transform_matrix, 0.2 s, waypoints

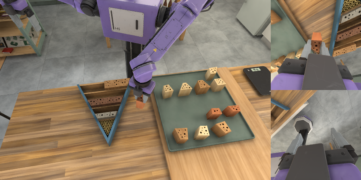R 388 -413 352, 0 0 -100, 0 -100 0, 94. L 527 205 199, 0 0 -100, -19 -98 0, 31. Base. Camera 875 287 787, -53 -17 -83, -30 95 0
right matrix: 1.000 0.003 0.002 0.388 0.003 -1.000 0.000 -0.413 0.002 0.000 -1.000 0.352; gripper: 0.094
left matrix: 0.981 -0.193 -0.004 0.527 -0.193 -0.981 0.003 0.205 -0.004 -0.002 -1.000 0.199; gripper: 0.031
base: 0.000 0.000 0.000

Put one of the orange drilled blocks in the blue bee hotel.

right matrix: 1.000 0.002 0.002 0.388 0.002 -1.000 0.000 -0.413 0.002 0.000 -1.000 0.352
left matrix: 0.802 -0.597 -0.002 0.537 -0.597 -0.802 0.004 0.149 -0.004 -0.002 -1.000 0.197; gripper: 0.001
